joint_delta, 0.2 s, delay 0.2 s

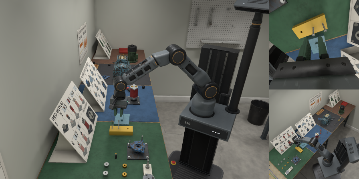R joints 48 40 83 0 55 111, 421 -395 141, 2 -2 -100, 36 -93 3, 22. Torso joints 506. Base. Camera 1317 209 840, -78 -44 -45, -51 86 4

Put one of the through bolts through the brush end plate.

R497517481497517485500 B500500500
